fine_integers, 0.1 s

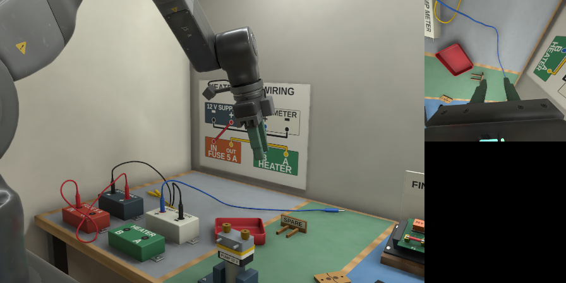R 686 68 156, 23 -12 -97, 92 36 17, 38. Base. Camera -28 -394 347, 75 63 -20, 64 -77 0
68582,6833,15559,16423,23693,399,3773,0,0,0

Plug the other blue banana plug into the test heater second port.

72313,3907,15313,15321,22719,-1150,3773,2,1,0
